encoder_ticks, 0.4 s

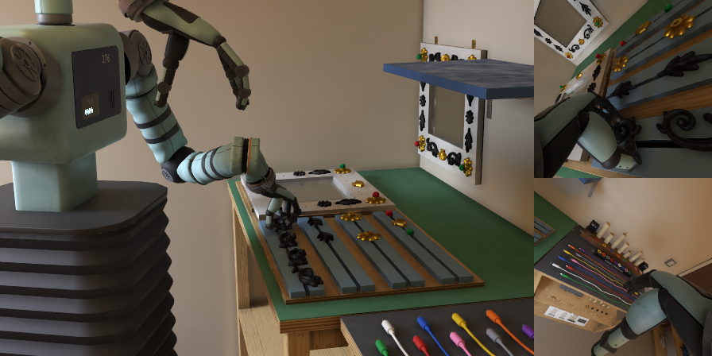R joints 30 122 -16 117 124 -64 46, 398 -395 394, 0 0 -100, 100 0 0, 81, tips 13 -10 103, 18 89 104, 3 90 105. L joints 10 28 -31 119 48 -143 143, 366 247 20, -2 -2 -100, -57 -82 3, 18, tips 13 -17 91, 14 -60 92, 5 -37 55. Torso joints 343. Base. Camera 638 -1148 495, -21 95 -24, 98 21 -3
2390,3438,1867,3377,3459,1317,2575,81,13,-10,103,18,89,104,3,90,105,2166,2363,1692,3399,2594,420,3678,18,13,-17,91,14,-60,92,5,-37,55,343,0,0,2048

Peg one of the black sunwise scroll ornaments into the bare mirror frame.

2389,3437,1868,3377,3459,1317,2575,81,13,-10,103,18,89,104,3,90,105,2164,2356,1701,3405,2599,405,3677,4,14,-29,87,16,-49,87,5,-38,53,343,0,0,2048
